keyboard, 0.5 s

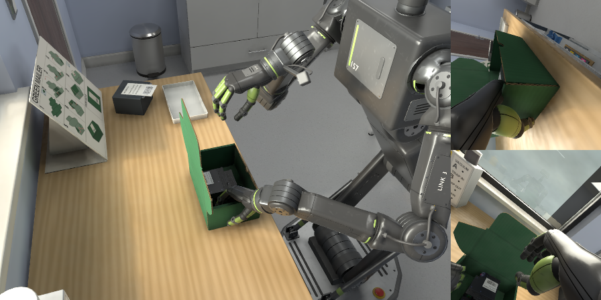R 6 562 763, -34 93 -10, -90 -36 -26, 25, tips 15 28 124, 21 66 125, 4 70 125, -12 70 122, -28 72 109. L 3 816 641, -54 83 -15, 28 1 -96, 5, tips 15 -38 124, 21 -58 124, 4 -58 125, -12 -58 122, -28 -57 109. Base. Camera 1641, -1 66 75, 100 1 0

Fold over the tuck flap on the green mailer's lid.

R> a82 r37 s19 k1 j2 z5 thumb -1 -10 2 index 0 6 1 middle 0 1 1 L> x5
